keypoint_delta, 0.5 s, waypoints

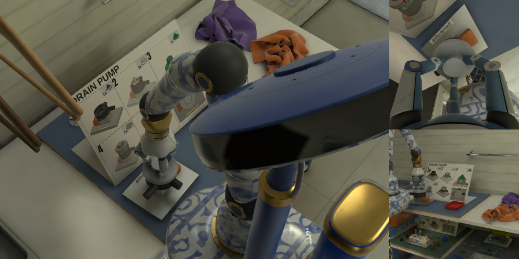R -74 1222 785, 0 100 1, 97 0 -26, 39, tips 0 -27 146, 24 14 146, -23 13 146. Base. Camera 1355, 1 80 59, 100 -2 0

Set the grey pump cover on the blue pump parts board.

R500499500523500456476500544t500521490i475485485m527484484
